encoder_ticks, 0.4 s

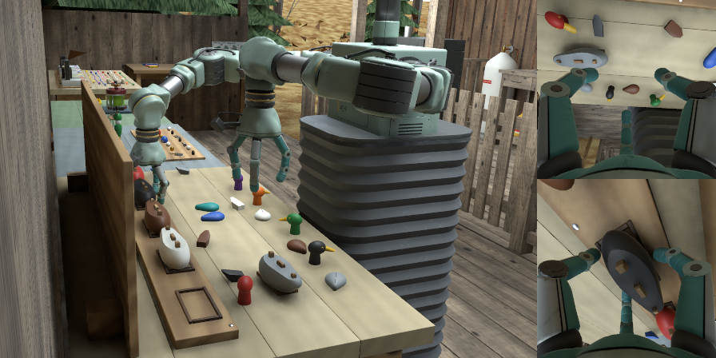R joints 91 24 -111 71 -107 84 -98, 601 -174 40, 1 0 -100, 48 -88 1, 82, tips 0 -49 146, 43 25 146, -42 25 146. L joints 98 46 -89 117 -120 114 -23, 438 208 186, 0 0 -100, 56 -83 0, 88, tips 0 52 147, 45 -26 147, -45 -26 147. Torso joints 403. Base. Camera 829 1241 507, -36 -89 -28, -93 36 4
3086,2322,789,2853,832,3005,935,82,0,-49,146,43,25,146,-42,25,146,3161,2573,1032,3377,678,3344,1790,88,0,52,147,45,-26,147,-45,-26,147,403,0,0,2048

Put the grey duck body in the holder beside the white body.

3123,2328,789,2869,841,3035,925,82,0,-49,146,42,24,146,-43,25,146,3121,2640,1007,3381,651,3298,1747,88,0,52,147,45,-26,147,-45,-26,147,403,0,0,2048
